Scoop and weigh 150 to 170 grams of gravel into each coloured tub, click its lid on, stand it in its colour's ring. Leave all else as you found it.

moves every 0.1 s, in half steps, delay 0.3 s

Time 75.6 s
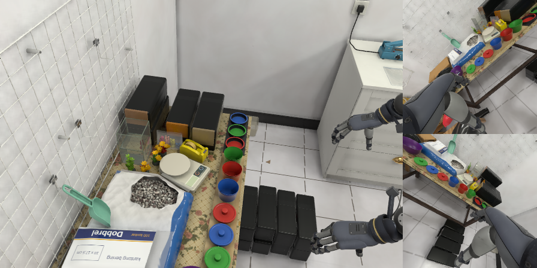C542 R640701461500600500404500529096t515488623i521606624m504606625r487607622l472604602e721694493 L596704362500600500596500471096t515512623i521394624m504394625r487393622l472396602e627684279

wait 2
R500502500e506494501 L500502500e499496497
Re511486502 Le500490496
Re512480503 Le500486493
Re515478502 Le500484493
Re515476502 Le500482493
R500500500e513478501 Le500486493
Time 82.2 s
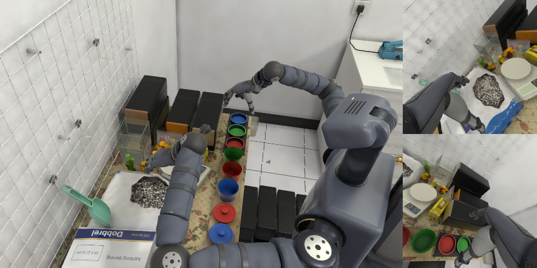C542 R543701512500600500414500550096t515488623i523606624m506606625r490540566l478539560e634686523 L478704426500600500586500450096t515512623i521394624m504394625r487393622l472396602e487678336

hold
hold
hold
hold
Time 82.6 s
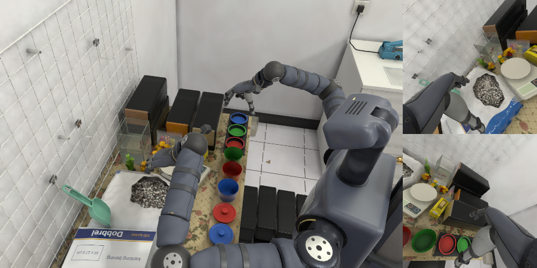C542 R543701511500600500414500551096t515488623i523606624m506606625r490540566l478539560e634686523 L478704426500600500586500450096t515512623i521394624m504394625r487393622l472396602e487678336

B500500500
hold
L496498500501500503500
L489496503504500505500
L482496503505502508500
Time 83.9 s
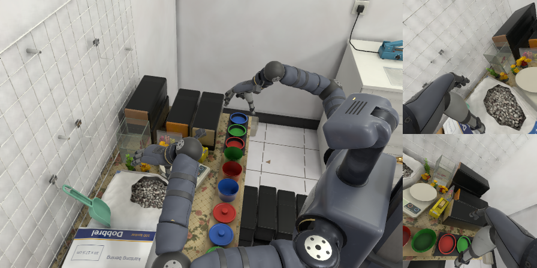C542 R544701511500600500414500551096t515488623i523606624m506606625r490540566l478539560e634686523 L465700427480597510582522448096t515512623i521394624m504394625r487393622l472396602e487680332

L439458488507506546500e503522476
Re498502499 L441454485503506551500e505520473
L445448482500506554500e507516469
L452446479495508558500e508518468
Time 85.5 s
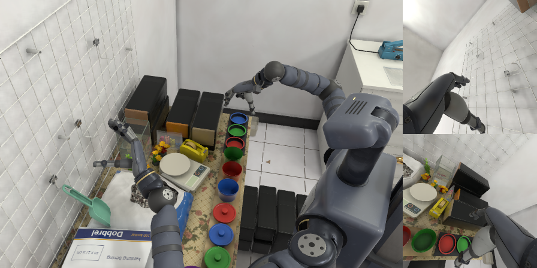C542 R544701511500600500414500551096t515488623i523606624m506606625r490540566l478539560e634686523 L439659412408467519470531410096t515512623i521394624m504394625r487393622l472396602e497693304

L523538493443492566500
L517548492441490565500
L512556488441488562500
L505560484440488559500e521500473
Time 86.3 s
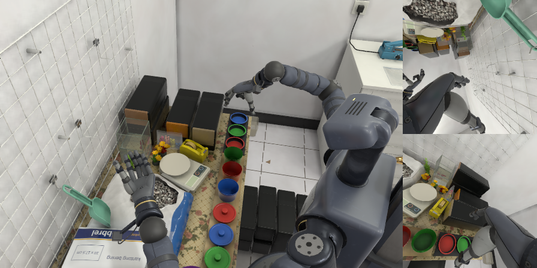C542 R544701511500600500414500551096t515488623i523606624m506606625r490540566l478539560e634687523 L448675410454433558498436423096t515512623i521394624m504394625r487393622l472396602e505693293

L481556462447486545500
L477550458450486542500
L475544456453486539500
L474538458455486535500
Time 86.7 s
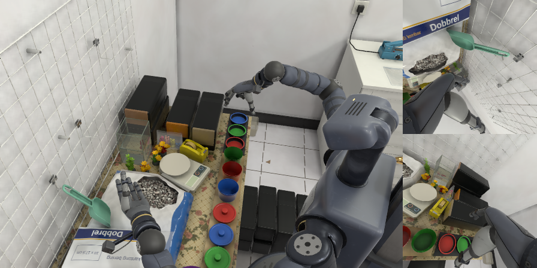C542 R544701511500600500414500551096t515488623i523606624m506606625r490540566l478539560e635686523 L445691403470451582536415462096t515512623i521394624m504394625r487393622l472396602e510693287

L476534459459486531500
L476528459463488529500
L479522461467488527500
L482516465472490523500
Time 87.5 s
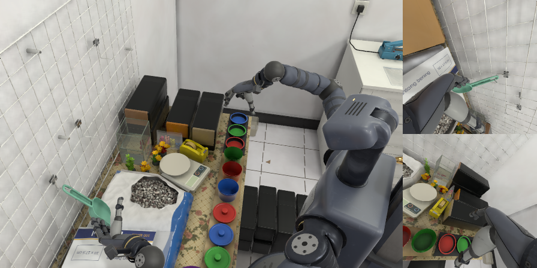C542 R544701511500600500414500551096t515488623i523606624m506606625r490540566l478539560e635686523 L436704388469487594572433515096t515512623i521394624m504394625r487393622l472396602e515691282

L496502491494498506500
hold
hold
hold
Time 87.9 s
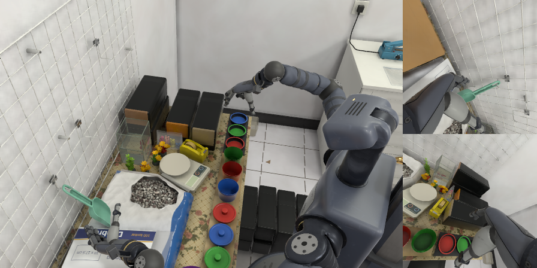C542 R544701511500600500414500551096t515488623i523606624m506606625r490540566l478539560e635686523 L434706383466495594577441525096t515512623i521394624m504394625r487393622l472396602e516691281

R488510493501498503500 L496500502t500494501i500506501m500507500r500507500l500505503
R471522482502496504500 L492500505499498502500t500489501i500512501m500512500r500512500l500509505
R452538471504494505500 L487502506500498504500t500488501i500513501m500512500r500512500l500509504
R436550463503494507500 L484502507500498504500t500487500i500512500m500512500r500512500l501510504
R430556457504492509500 L481500507500498504500t500488500i500511500m500512500r500512500l501508503e488502512
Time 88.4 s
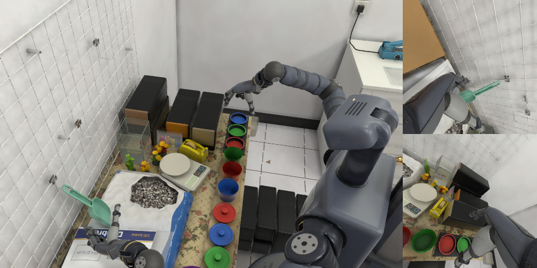C542 R542702510499600500413499550096t515488623i523606624m506606625r490540566l478539560e633687523 L433706383466495594577441525096t515509624i521398625m504398625r488397622l472398604e515691281

R429556456504492509500 L481500507500498504500t500488500i500511500m500512500r500512500l500513502
R429556456505492510500 L483500508500500504500t500487500i500511500m500512500r500512500l500514501
R427556458505492510500 L483502508500500504500t500489500i500512500m500512500r500512500l500511500
R429556456504492509500 L481500507499498506500t500490500i500507500m500511500r500510500l500508499
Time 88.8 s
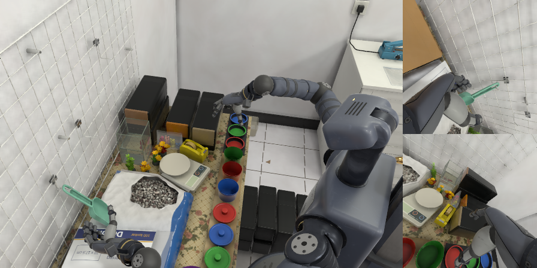C542 R528713502494600503411493545096t515488623i523606624m506606625r490540566l478539560e621692523 L430706385465494593579444526064t515493624i521415626m504414625r488413622l473410609e513692284

R429556456503492511500 L482500506499498506500t500498500i500506500m500505500r500505500l500503500
R429556456504492512500 L483500508501498506500t500498500m500503500r500503500l500503500
R430558457505492510500 L481500507501498506500
R434556459505492510500 L483500508500498504500t500491498i500505499m500504499
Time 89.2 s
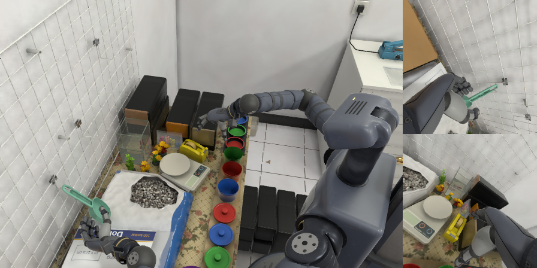C542 R513725493487599505409486539096t515488623i523606624m506606625r490540566l478539560e608701520 L426706387464494593581448527037t515480624i521427626m504428625r488427622l473425609e511694286

R439552465504492509500 L481500507500498504500t500498500i500502500m500501500
R458546476503494507500 L483500508500500504500t500499500i500499500m500499500
R478542486 L483502508499500506500i500498500
R491536495e499514494 L483500508499498506500m500499500e493522515
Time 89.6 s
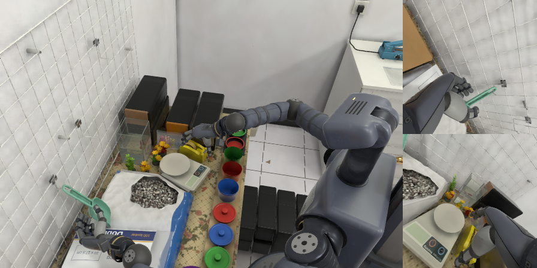C542 R498737483480598507408478533096t515488623i523606624m506606625r490540566l478539560e597709514 L422706388463492593582451528029t515475624i521431625m504431625r488429622l473427609e508697289

R498534499e504510498 L483500508500498504500e493524515
R501530503 L484500507500498504500e493520515
R502526501 L485500505500498504500e494516513
R502516501 L491500504e497514508
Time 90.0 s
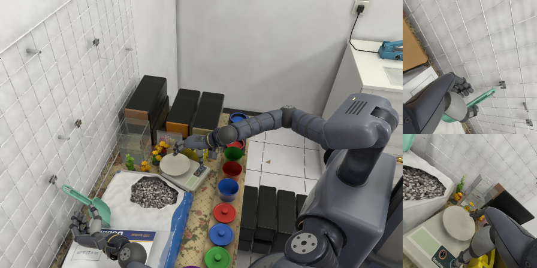C542 R493745481478597508408476531096t515488623i523606624m506606625r490540566l478539560e595712512 L418706390463491593584454529032t515476624i521430625m504429625r488429622l473427609e507699292

R502512501 Le500510504
hold
R502512501
hold
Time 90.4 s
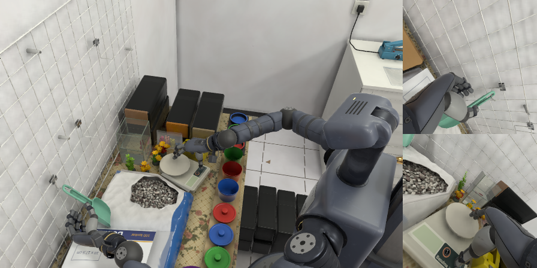C542 R493749481477597508408476531096t515488623i523606624m506606625r490540566l478539560e596714512 L416706391463490592585456530032t515476624i521430625m504429625r488429622l473427609e506703294

hold
R502504501t501500500
R502494501
R502474501
R503456502t500502501i500498501m500497500
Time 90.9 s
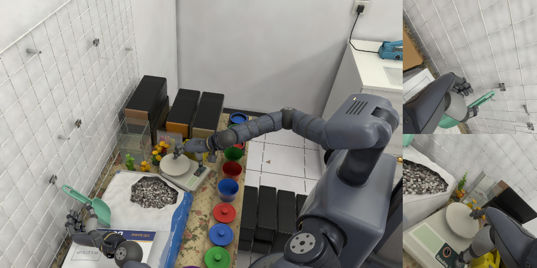C542 R493749481478597507408477531096t515488623i523606624m506606625r490540566l478539560e596714512 L415707391463490592585456530032t515476624i521430625m504429625r488429622l473427609e506703294

R514448504499498497500t500506502i500495502r500500499l501500499
R526448507498494492500t500510503i500493502m500496501r500500497l501500497
R546454510495490485500t500501500i501500500m500499500r499500500l501500500
R564460514494488480500t500497499r500500501l500500501 L500500500
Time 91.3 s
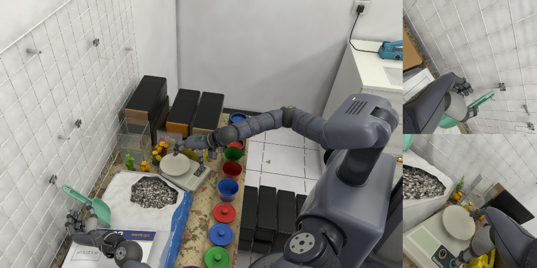C542 R494743481478597508408477531096t515489624i523605625m506605625r490540566l478539560e596712512 L415707391463491592585456530032t515476624i521430625m504429625r488429622l473427609e506703294

R578470518493486477500e551458527
R587480519493486477500i500501500
R592490519494490482500
R594498518497494489500
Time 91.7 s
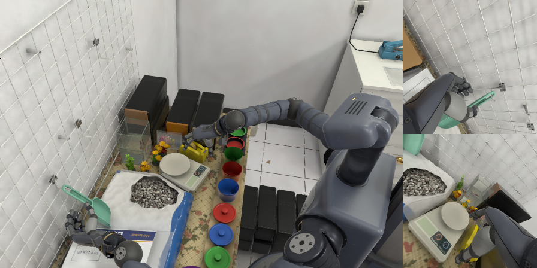C542 R505734483489599503404488525096t515492624i524603625m506603625r490540566l479539560e601705517 L415707391463491592585456530032t515476624i521430625m504429625r488429622l473427609e506703294

R594508518
R590512518
R575510516
R555508510
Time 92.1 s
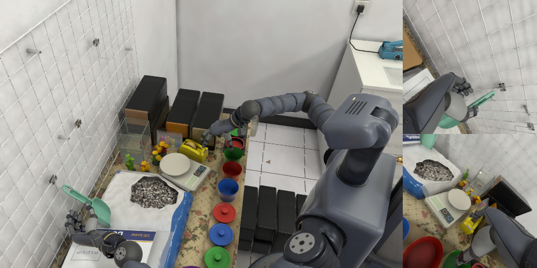C542 R525732488499600500402499519096t515491624i524603625m506603625r490540566l479539560e616699521 L415707391463491592585456530032t515476624i521430625m504429625r488429622l473427609e506703294

R531506507
R514504504
hold
hold
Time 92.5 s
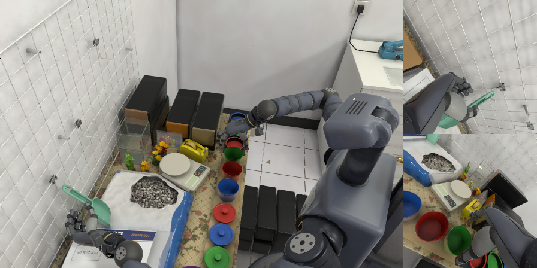C542 R539734490499600500402499519096t515491624i524602625m506603625r490540566l479539560e634696522 L415706391463490592585456530032t515476624i521430625m504429625r488429622l473427609e506703294

hold
L494498506
L489498514
R500510500 L484498523e486516527
R500524500 L479498530e482516533
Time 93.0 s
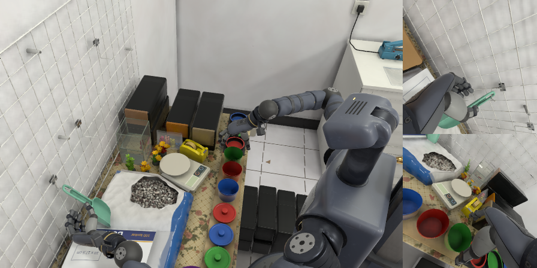C542 R540734491500600500402500519096t515491624i524602625m506603625r490540566l479539560e637696522 L415706391463491592585456530032t515476624i521430625m504429625r488429622l473427609e506703295

R500540500 L481498531e483510532
R502550501 L485496528e485506528
R503550499 L489498526e487506525
R503546499 L491496525e487506525
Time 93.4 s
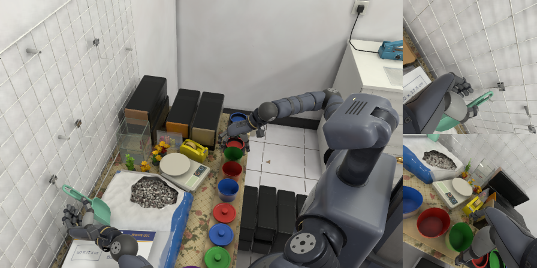C542 R540739491500600500402500519096t515491624i524602625m506603625r490540566l479539560e637697522 L411706397463490592585456530032t515476624i521430625m504429625r488429622l473427609e502706301

R500536500 L493496519501500498500e491504518
R499524502 L494498513
R500512500 L497500505
hold
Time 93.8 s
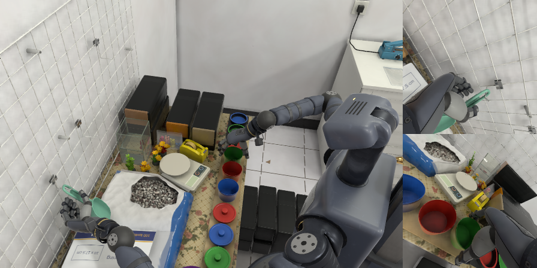C542 R541748491500600500402500519096t515491624i524602625m506603625r490540566l479539560e638700521 L409705402463490592585456530032t515476624i521430625m504429625r488429622l473427609e500707305

hold
Rt500506501i500498500m500496500 Lt500496500i500503500m500504500r500504500l500504500
Rt500514501i500490500m500488500 Li500504500m500505500r500505500l500505500
Rm500488500 Lt500496500i500504500m500505500r500505500l500505500
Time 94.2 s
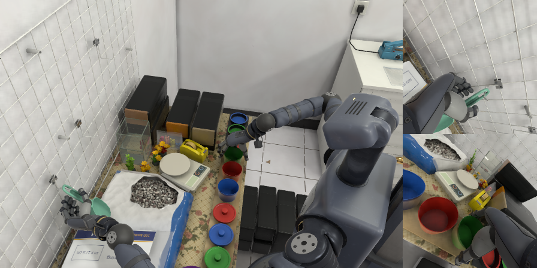C542 R540750491500600500402500519096t515491624i524602625m506603625r490540566l479539560e638701521 L408705403463490592584455530032t515476624i521430625m504429625r488429622l473427609e499707307

Rt500509500i500494499m500490500 Lt500496500i500504500m500505500r500505500l500505500
Rt500495499i500509499 Li500504500m500505500r500505500l500505500
Rt500501500i500502500m500499500l500500499 Lt500497500i500504500m500505500r500505500l500506500
Rt500507501i500497501m500499500r500500498l500500498 Lt500497500i500504500m500505500r500505500l500506500
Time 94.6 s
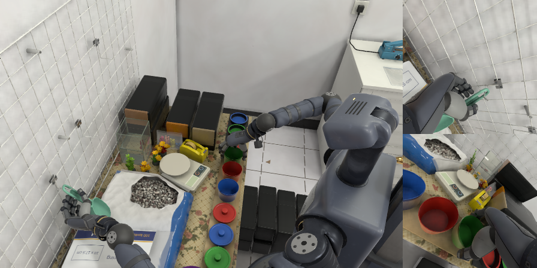C542 R540750491500600500402500519073t515504625i524592626m506591625r490540566l479539560e638701521 L408705403463490592584455530022t515472624i521435625m504435625r488435622l472433609e499707307

Rt500513501i500491501m500496500r500500497l501500497 Lt500496500i500504500m500505500r500505500l500506500
Rr500500497 Lt500496500i500504500m500505500r500505500l500506500
Rm500493499r500500497l501501497 Lt500496500i500505500m500505500r500505500l500506500
Rr500500497 Lt500496500i500505500m500505500r500505500l500505500
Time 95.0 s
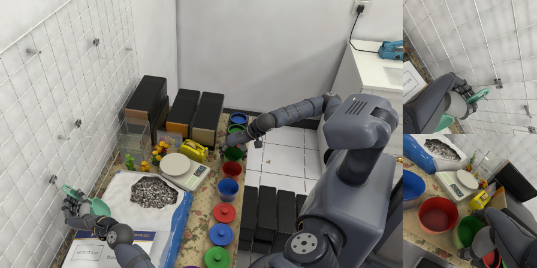C542 R540750491500600500402500519071t515506625i524594626m506591626r490540564l479539558e638701521 L408705403463490592584455530012t515468624i521440625m504442625r488441622l472440609e499707307

Rt500508500i499497500r500500497l500500498 Lt499496500i500505500m500505500r500505500
Rr500500497l500500498 Lt499496500i500505500
Lt500495500i500505500m500501500
Rr500501497l500501498 Lt501493497i500504498m500503498r500504500l500504500
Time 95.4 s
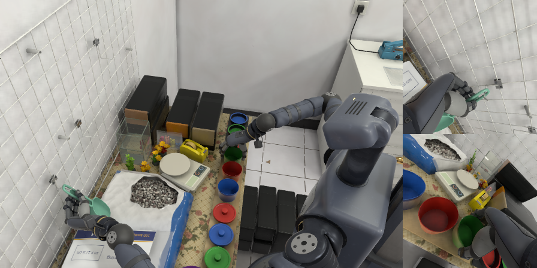C542 R540750491500600500402500519070t515506625i524592626m506590625r490540561l479540555e638701521 L408705403463490592584455530003t515464624i521445626m504447626r488448622l472447610e499707307

Lt502480492i499510495m500506496
Lt504470485i499516492m501509495r501505497
Ri500498500r499501499l500501499 Lt504468484i499517492m501509495r501506497
Lt503468484i497517492
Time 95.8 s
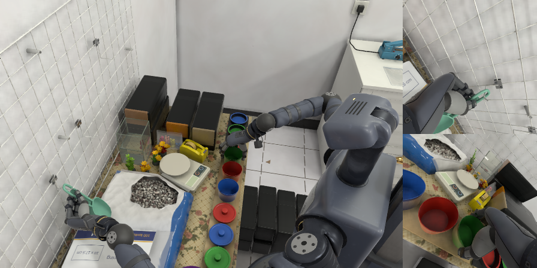C542 R540750491500600500402500519070t515506625i523591626m506590625r490540558l479540553e638701521 L408705403463490592584455530000t515463625i521447626m504448626r487450623l472449610e499707307

Lr501505498l501502499
Rr500501499l500501499 Lr501505498
hold
hold
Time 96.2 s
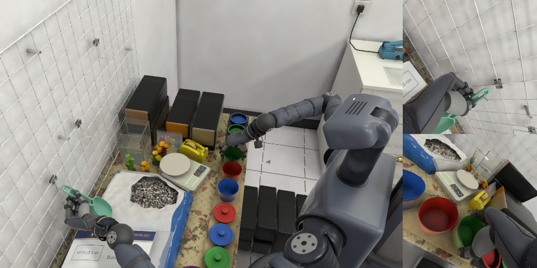C542 R540750491500600500402500519069t515506625i523591626m506590625r490541557l478541552e638701521 L408705403463490592584455530000t516462624i524447625m504449625r487451622l472451610e499707307

R500490500 L501496498
R500476500 L505492496498498499500
R497456498 L509488494497496501500i495518491r501506497
R490440496 L515486491497496501500
R472434492e458482507 L521486492
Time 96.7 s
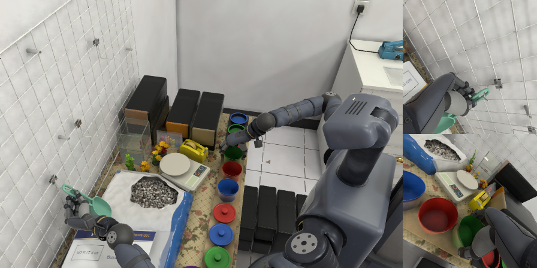C542 R540749491500600500402500519069t515506625i523591626m506590625r490542556l478542551e638701521 L408705403463491592584455530000t517462624i524448625m504449625r487451622l472451609e499707307

R451438484498498499500e430488506 L526482492
R426454475498496499500e403502501 L529478495501500498500
R407474468500496500500 L533476492500500496500
R392488469502496501500 L542478493503500492500
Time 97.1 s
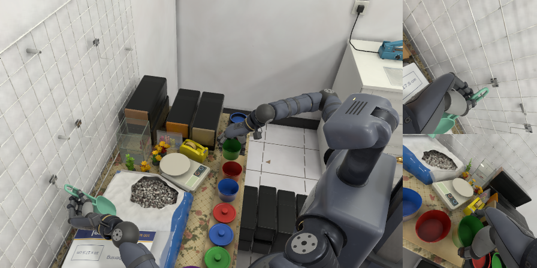C542 R536737490500600500402500519069t515506625i523591626m506590625r490542556l478542551e634698522 L412702401460492591584456532000t516461624i521447625m504449625r487452622l473452609e500706304

R387496473500494500500 L550484495502500489500
R386502479500494500500 L548490511502502489500
R386506486502496501500 L537494532501504491500
R386508491502496501500t499508500r500501500 L522494563501506494500
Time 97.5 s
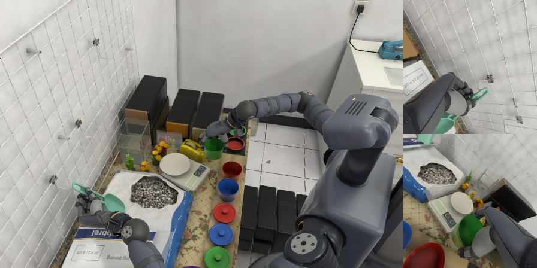C542 R516732483500600500401500515069t515506625i523591626m506590625r490542556l478542551e611699521 L420698400460493591582452532000t516461624i521447625m504449625r487452622l473452609e502704299

R394512493501496503500 L507496587499510497500
R415522497501496503500 L499506600498516499500
R439532500 L496514601500522500500e470506571
R465536504 L495522596501526498500t502468484m500508496r502506497
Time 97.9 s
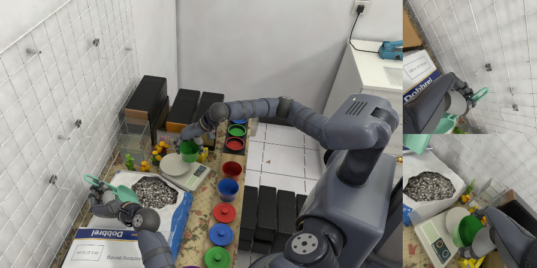C542 R489733479501600500401501511069t515506625i523591626m506590625r490543556l478542551e584701510 L427696412463495593580447528000t516461624i521447625m504449625r487452622l473452609e499705306

R483536504 L493524587499526497500
R495528504 L496522568499522497500
R499518502 L497514543501514498500
L498506518501506498500
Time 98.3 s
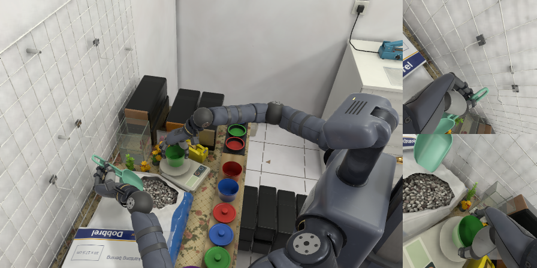C542 R480740479501600500401501510069t515506625i523591626m506590625r490543556l478542551e578703505 L426701432480495598583446514000t516461624i521447625m503449625r487452622l473452609e493706320

L500502504
hold
hold
Lt501468484m502507497
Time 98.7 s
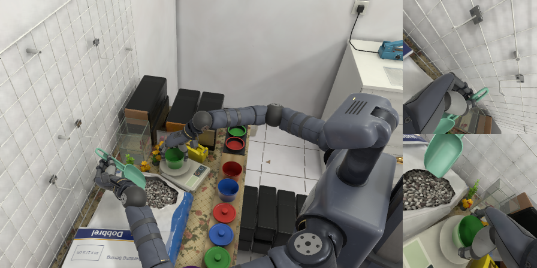C542 R480742480500600500401500510069t515506625i523591626m506590625r490543556l478542551e579704505 L426702438487495599583445508000t516461624i521447625m503449625r487452622l473452609e492705325

hold
Le495474492
Le492458490
Le493452489
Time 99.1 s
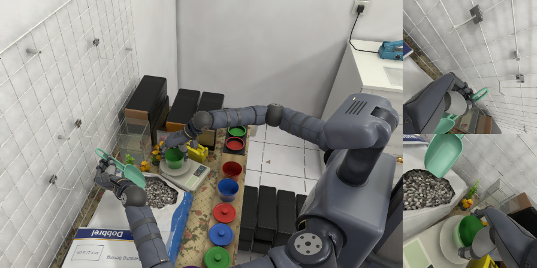C542 R480742480500600500401500510069t515506625i523591626m506590625r490543556l478542551e579705505 L426702438487495599583445508000t516461624i521447625m505449625r487452622l473452609e492705325

Re501494503 L500500500498502499500e494456494
Le494458499
Le496456500
Le498456496
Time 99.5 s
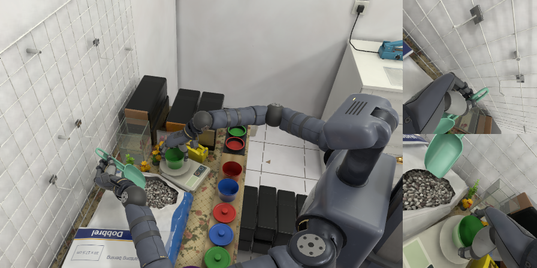C542 R480742480500600500401500510069t515506625i523591626m506590625r490543556l478542551e579705505 L426702439487495599583445508000t516461624i521447625m505449625r487452622l473452609e490698323

Le496460502
Re500504500 Le497468501
L502498501
hold
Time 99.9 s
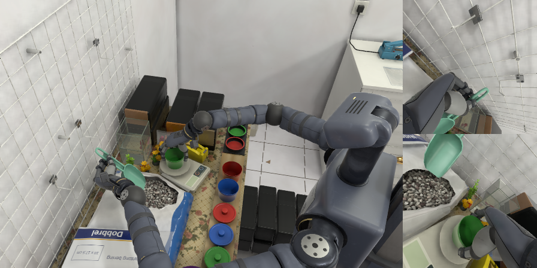C542 R480742480500600500401500510069t515506625i523591626m506590625r490543556l478542551e579703505 L426703438487495599583445508000t516461624i521447625m505449625r487452622l473452609e489689323

hold
hold
Rt500504500i500499500m500497500 L499514506499504497500
Rt501500500i500500501m500499500 L498528515500508493500
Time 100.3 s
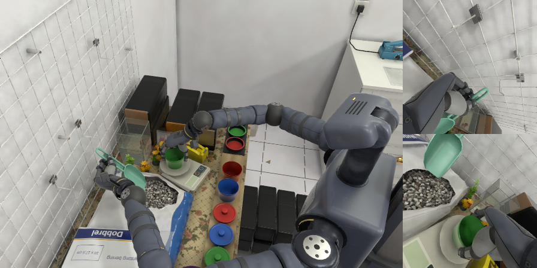C542 R480742480500600500401500510069t515506625i523591626m506590625r490543556l478542551e579704505 L426702439487495599583445508000t516461624i521447625m505449625r487452622l473452609e489685323

Rt500499500i500502500m500502500e502500501 L494546522498512487500e493478531
Rt500497500i500503500m500503500e500500500 L491558523498512485500e493468542
Rt500497500i500504500m500504500 L487562513498508485500e495476539
Rt500491500i500508500m500509500r500499502l500499501 L490560505498504487500e496488533
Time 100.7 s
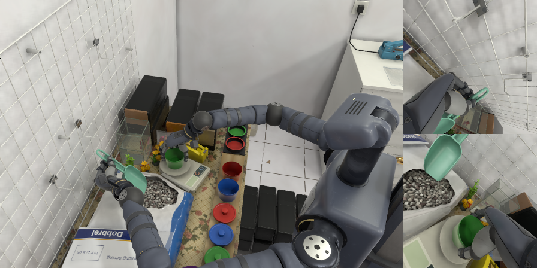C542 R480742479500600500401500510072t515504625i523593626m506591625r490543556l478542551e579704505 L425708441493496600580441504000t516461624i521447625m505449625r487452622l473452609e488683327

Rt500490500i500505500m500508500r500500504l501498505 L498552499499500490500
Ri500505499r500499504l500499503 L508546498497500493500
Ri500501500r500498506l501498505 L518540497498500496500t500469484
R500498500t500499500r500498505l500499504 L526536495
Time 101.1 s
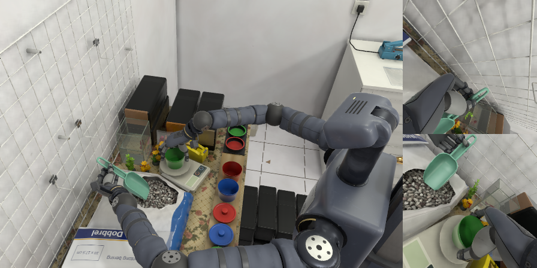C542 R480742480500600500401500510086t515498625i524600626m506598625r490542557l478542552e579704505 L424720443496497600575434501000t516461624i521447625m505449625r487452622l473452609e487680333

R500490500i500499500r500499504 L530532493499500497500
R500476500r500500502l500500502 L531524491499500497500
R500458500r500500502 L536516492
R501444503t500503500i500497500m500496500l501500501 L539510491498500499500
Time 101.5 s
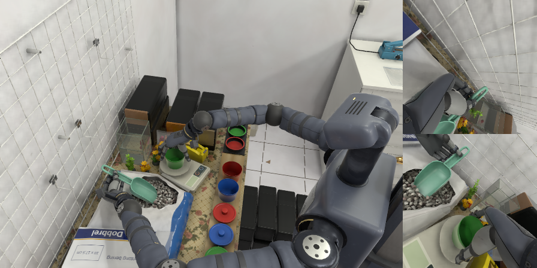C542 R480742480500600500401500510094t515492624i524602626m506601625r490540564l478539558e579704505 L428728442496498600573432502000t517461624i521446626m505450625r488454621l473452609e488688331

R501434510499500502500t500511500i500489500m500488500 L542506489498498499500t498469484i499520490r501503498
R504434521499502502500t500511500i500489500m500488500 L543502487500496500500
R506438539500504504500t500510499i500490499m501488500 L541504487501496498500
R509444550499506506500t500510500i500490500m501488500 L537510490500498496500
